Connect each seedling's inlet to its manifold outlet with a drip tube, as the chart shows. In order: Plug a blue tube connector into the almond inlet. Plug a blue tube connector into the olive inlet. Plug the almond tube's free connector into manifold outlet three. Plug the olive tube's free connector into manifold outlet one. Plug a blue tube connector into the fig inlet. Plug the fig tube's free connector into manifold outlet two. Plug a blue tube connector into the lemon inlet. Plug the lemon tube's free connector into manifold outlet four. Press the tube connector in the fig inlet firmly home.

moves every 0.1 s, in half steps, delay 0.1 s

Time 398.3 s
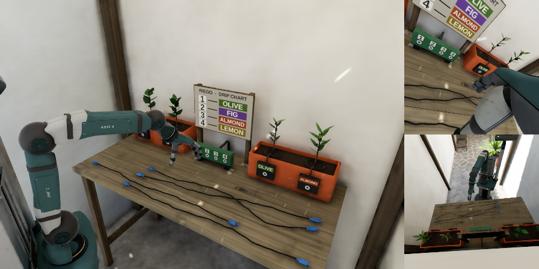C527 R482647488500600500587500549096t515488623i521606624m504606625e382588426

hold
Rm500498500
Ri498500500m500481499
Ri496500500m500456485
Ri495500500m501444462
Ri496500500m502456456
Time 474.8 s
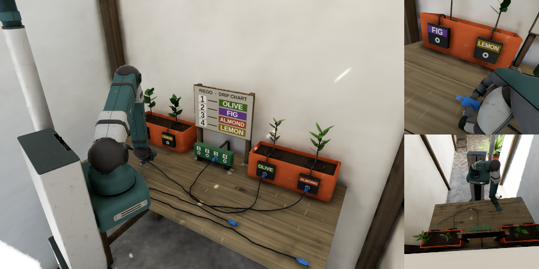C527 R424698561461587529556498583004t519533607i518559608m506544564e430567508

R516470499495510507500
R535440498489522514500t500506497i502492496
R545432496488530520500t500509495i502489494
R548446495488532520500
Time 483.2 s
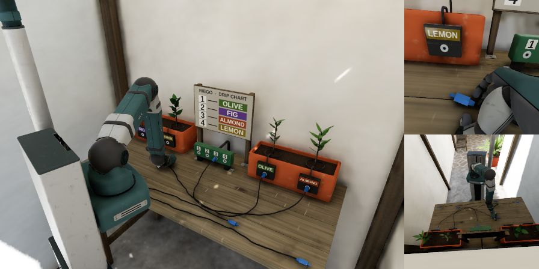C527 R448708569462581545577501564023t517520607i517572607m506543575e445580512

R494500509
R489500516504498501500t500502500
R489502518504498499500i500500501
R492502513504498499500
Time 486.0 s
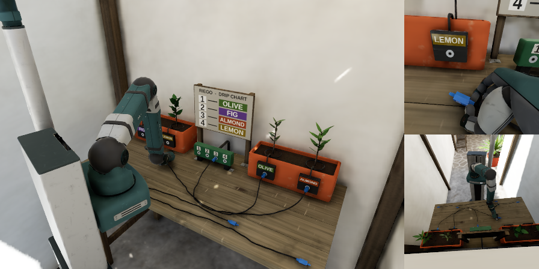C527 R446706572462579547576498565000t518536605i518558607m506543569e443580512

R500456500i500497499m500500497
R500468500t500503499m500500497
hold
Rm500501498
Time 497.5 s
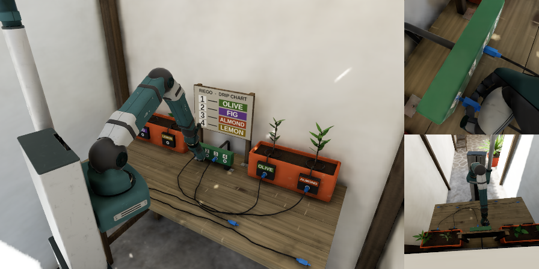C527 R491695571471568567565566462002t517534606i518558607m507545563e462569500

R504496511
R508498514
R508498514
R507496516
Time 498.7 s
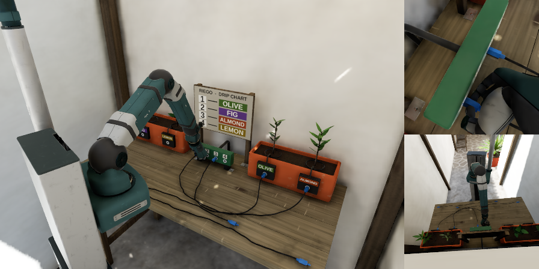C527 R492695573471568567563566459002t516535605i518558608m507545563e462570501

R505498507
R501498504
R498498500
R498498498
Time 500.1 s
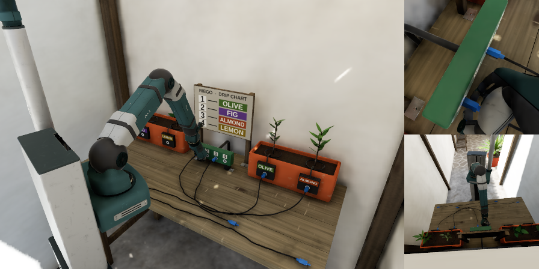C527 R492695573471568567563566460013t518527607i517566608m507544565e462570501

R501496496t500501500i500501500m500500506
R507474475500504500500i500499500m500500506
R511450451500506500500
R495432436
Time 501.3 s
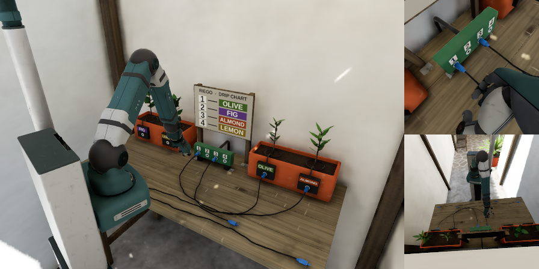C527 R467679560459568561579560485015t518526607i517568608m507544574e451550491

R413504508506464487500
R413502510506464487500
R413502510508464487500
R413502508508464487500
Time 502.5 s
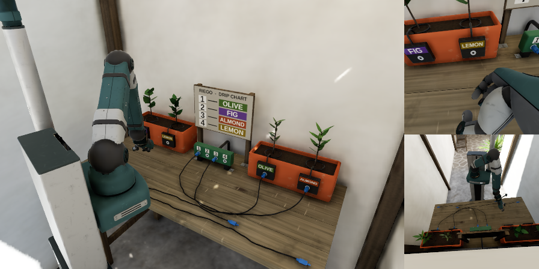C527 R413681565441574534574531560015t518526607i517568608m507544574e425553498

R409504508512464488500
R411502508512466488500
R409502508514466488500
R407502507514466488500
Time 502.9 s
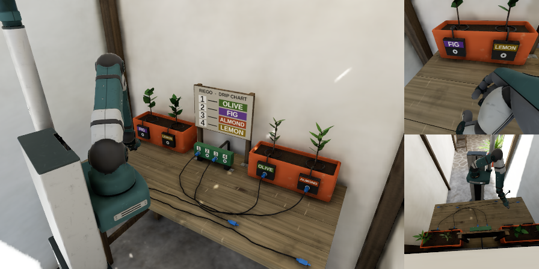C527 R398682566441576526561520577015t518526607i517568608m507544574e418555499

R407504507515466486500
R403512507514466488500
R399524508514468488500
R401542508512472492500
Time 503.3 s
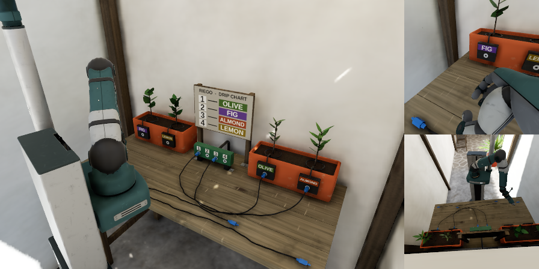C527 R379684568443580520542507591015t518526607i517568608m507544574e409559500

R407558507509476494500
R426564505507482497500
R447558502502490500500
R471534501500496500500
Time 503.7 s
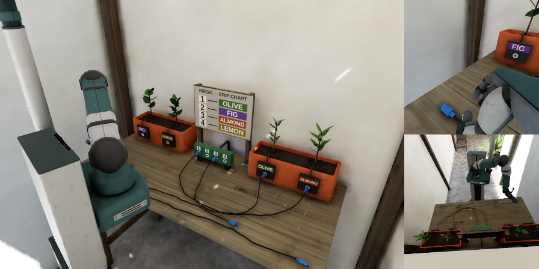C527 R362696569443581516527500596015t518526607i517568608m507544574e399571504

hold
hold
hold
R482506509502498500500
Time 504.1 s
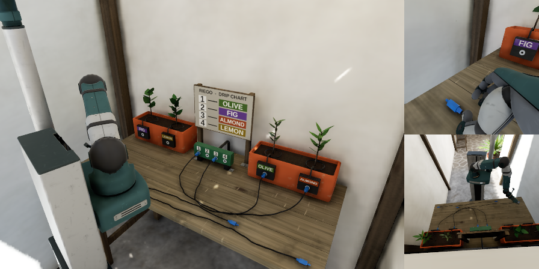C527 R359698569443581515526501597015t518526607i517568608m507544574e396575505

R464514518502496500500
R458526521500494500500
R462534519
R477536512
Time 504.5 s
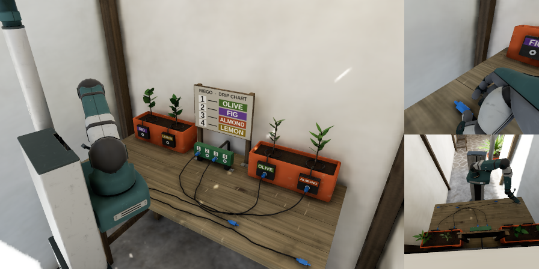C527 R352702572443581513523500597015t518526607i517568608m507544574e394579506

R491532504
R498520502500500500500
R500506500
hold
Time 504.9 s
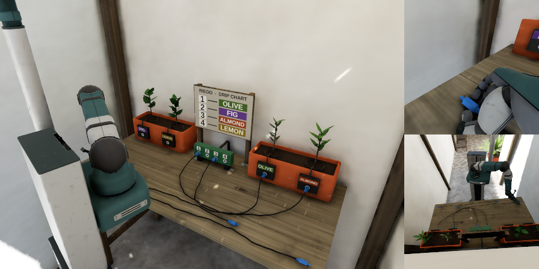C527 R350708574442581513522501598015t518526607i517568608m507544574e392586507

Rt500504500i501495500
hold
hold
Rt500502499i500495500
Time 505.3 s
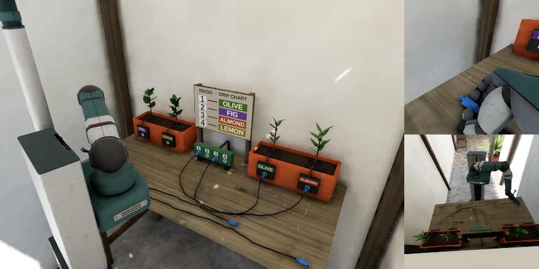C527 R350708574442581513522501598010t518529607i518564608m507544574e392586507

Rt500502499i500495500
Rt500502500i500495500
Rt500499500i500499500
Rt500502499i500497498m500500499
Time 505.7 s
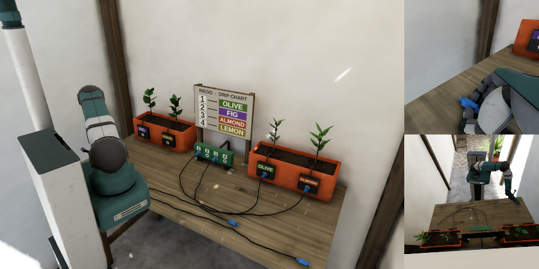C527 R350707574442581513522501598007t518531606i518560608m507544574e392586507

Rt500506497i501494496m500500497
Rt501509496i502492495
Rm500500497
R500494500t501509496i502491496m500500497
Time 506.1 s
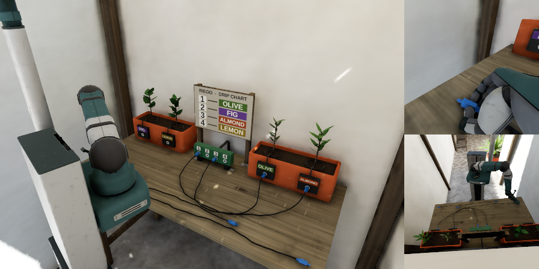C527 R350707574442581513522501598005t518532606i518559607m507544571e392586507

R500486500t501506498i501493498m500500497
R500474500t500503499i500495499m500500497
R500466500i500495498m500500497
R500458500m500500497
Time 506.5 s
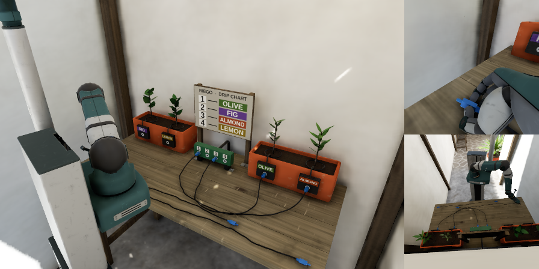C527 R350704574442581513522501597004t518533606i518559608m507544568e392584506

R500458500t501504498i501494497m500500497
R500470500
Rm500501497
hold
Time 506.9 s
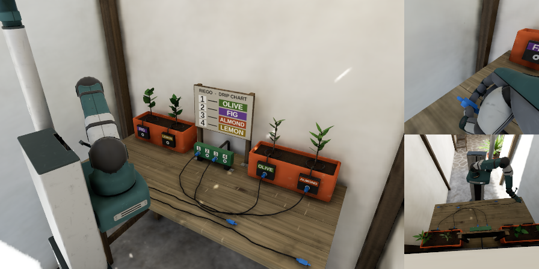C527 R351697574442581513522501597003t518533606i518558608m507544565e393577505

hold
R511472508494510509500t500507497i501492496m500500501
R523444518487522516500t501510495i502489494m500500501
R531436528482530519500t501511494i502488493
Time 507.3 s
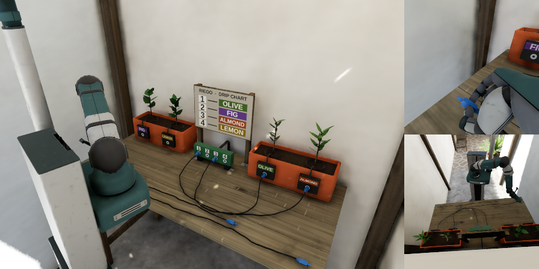C527 R352694575440579514527504596004t518533606i518558608m507545563e394576504

R532450526480530519500t501510495i502489494m500500499
R531462528480530519500
R531470528482532519500
R532478526482532519500
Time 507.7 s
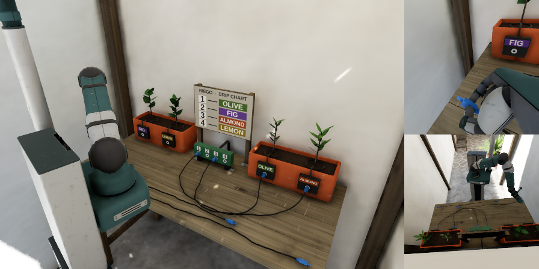C527 R358683581432571518547524585004t518533607i518558608m507545563e400566502

R532486526482532519500t501512494i502489493
R531492528484532519500t501510495i502490494
R531498528484532519500t501511494i502489493
R534500527485532518500t501514493i503487492
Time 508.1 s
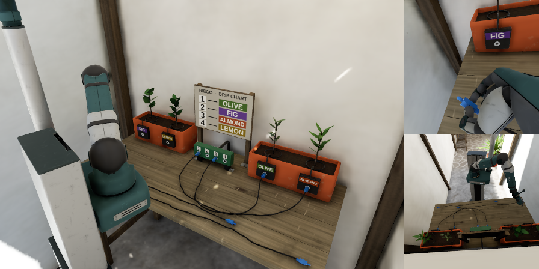C527 R363681586428565525559538571003t518533607i518558608m507545563e402566503

R534500527485532518500t501511494i502488493
R532500526485534518500i502489493
R532502526485534518500
R534500527485534518500t501514493i503487492
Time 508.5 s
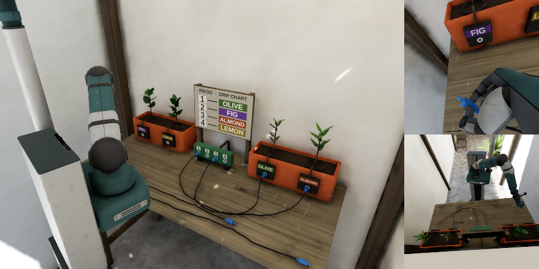C527 R370681592427558535567554551003t518533607i518558608m507545563e405567504

R532500526485534518500t501511494i502488493
R531500528487534518500i502489493
R532502526487534516500t502512493i503487492
R532500526485534516500t501515492i503486491
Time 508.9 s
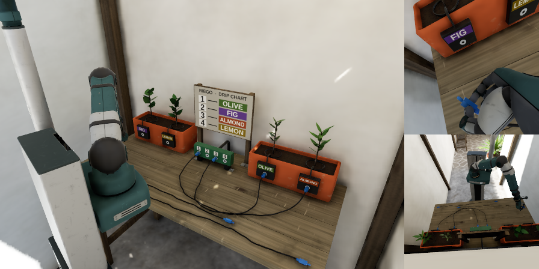C527 R377681599430553548569568525003t518533607i518558608m507545563e408569506

R530498526485536516500t501514492
R529500528487536516500
R531502528487536514500t502517490i503483489
R533506530487536514500t502513493i502487492m500501499
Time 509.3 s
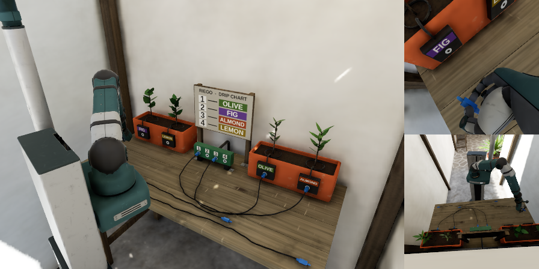C527 R382681604437551558565576504003t518533606i519558608m507545563e409571508

R534510535487536514500t501510495i501489494
R539526544490536512500t502512493i503487492
R543540553492532511500t502512494i503488493
R538550550495522507500i503487492m500499501
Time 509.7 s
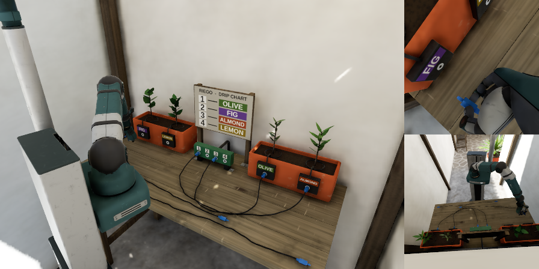C527 R390684612448551569555581482004t518533606i518558608m507546562e412578511

R531546540497514504500t501514492i502485490
R518528522t502517490i500483488
Rt502516491i502484489
Rt501512494i501488492m500501499
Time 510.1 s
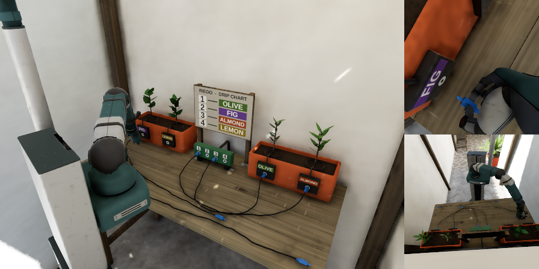C527 R395692620453551572551582475003t518533606i520558608m507545563e414592515

Rt501510495i501489494
hold
R500500500
hold
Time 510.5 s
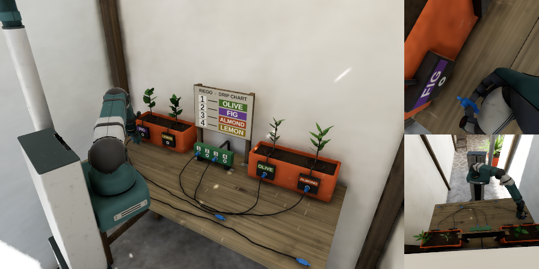C527 R395692619453551572551582475004t518533607i518558609m507546562e414592515

hold
hold
R514506515496502499500
R528510527494502499500
R532512534494502497500
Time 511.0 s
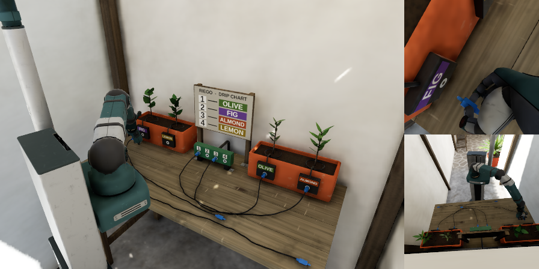C527 R396693621453552571551582474004t518533607i518558609m507546562e414593516

R527506531
R517502519
hold
hold
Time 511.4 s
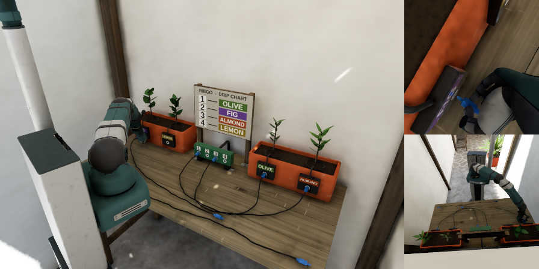C527 R401694626454554570552580472004t518533607i518558609m507546562e417603517

hold
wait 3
R502498502
R501498504500502500500
R503500505
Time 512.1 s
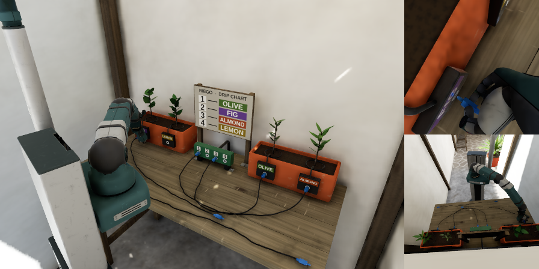C527 R401694627455554571552581472004t518533607i518558609m507546562e417604517

hold
R502500502
R502500502
R504500503
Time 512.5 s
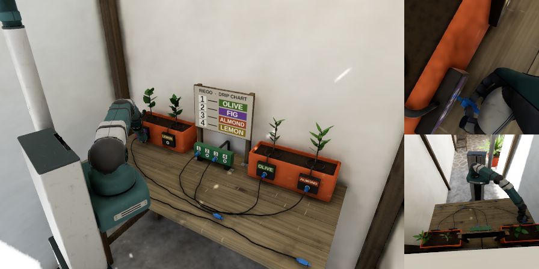C527 R402694627455554571552581472004t518533607i518558609m507546562e417604517

R505500505
R505500507
Rt502511495i503488492m500499501
Rt502513493i503486490
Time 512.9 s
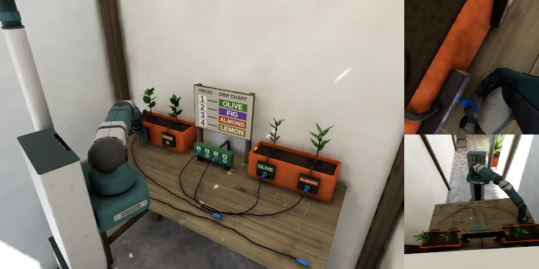C527 R402695628455554571552580471004t518534606i520558609m507546562e418607517

Rt503515492i502484488
Rt503517490i498482486
Rt504519489i502480486
Rt505521487i505479485
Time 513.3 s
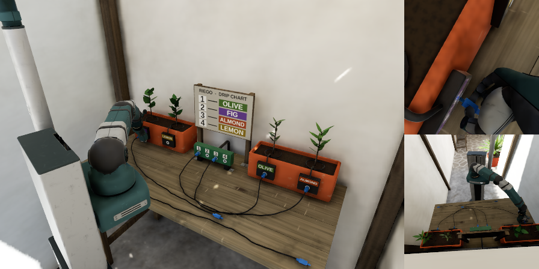C527 R402694628455554571552581472003t517534607i519558608m507545563e418607517

hold
R506498503
R507498505500498498500i505480485
R509496508
